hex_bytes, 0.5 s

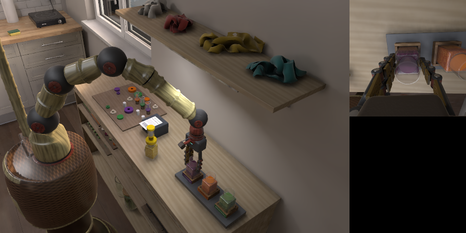R 115 1007 964, 0 100 0, 61 0 -79, 55. Base. Camera 1112, 1 60 80, 100 -2 0

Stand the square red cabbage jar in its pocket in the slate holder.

7FF801824800800800B20800800800
